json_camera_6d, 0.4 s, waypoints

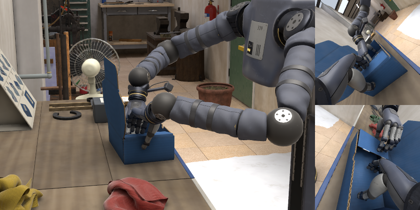R -59 122 1712, -1 97 23, -11 23 -97, 83, tips 16 -2 124, 21 94 125, 4 98 126, -12 95 121, -27 94 107. L -44 97 1576, -31 79 53, 17 59 -79, 54, tips 15 -13 125, 21 -82 126, 4 -80 125, -12 -80 122, -28 -80 109. Base. Camera 1372, 0 -97 -24
{"right": {"position": [-0.059, 0.122, 1.712], "rotation": [0.994, 0.031, -0.107, -0.111, 0.225, -0.968], "gripper": 0.083, "thumb": [0.016, -0.002, 0.124], "index": [0.021, 0.094, 0.125], "middle": [0.004, 0.098, 0.126], "ring": [-0.012, 0.095, 0.121], "little": [-0.027, 0.094, 0.107]}, "left": {"position": [-0.044, 0.097, 1.576], "rotation": [0.936, 0.150, 0.317, 0.172, 0.592, -0.787], "gripper": 0.054, "thumb": [0.015, -0.013, 0.125], "index": [0.021, -0.082, 0.126], "middle": [0.004, -0.080, 0.125], "ring": [-0.012, -0.080, 0.122], "little": [-0.028, -0.080, 0.109]}, "base": [0.000, 0.000, 0.000]}

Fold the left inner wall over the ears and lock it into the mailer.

{"right": {"position": [-0.058, 0.137, 1.720], "rotation": [0.994, 0.017, -0.108, -0.109, 0.244, -0.964], "gripper": 0.064, "thumb": [0.016, 0.014, 0.125], "index": [0.021, 0.093, 0.125], "middle": [0.004, 0.085, 0.126], "ring": [-0.012, 0.094, 0.121], "little": [-0.028, 0.096, 0.107]}, "left": {"position": [-0.044, 0.115, 1.581], "rotation": [0.911, 0.244, 0.333, 0.204, 0.435, -0.877], "gripper": 0.042, "thumb": [0.016, -0.021, 0.124], "index": [0.021, -0.077, 0.125], "middle": [0.004, -0.075, 0.124], "ring": [-0.012, -0.074, 0.122], "little": [-0.028, -0.076, 0.109]}, "base": [0.000, 0.000, 0.000]}
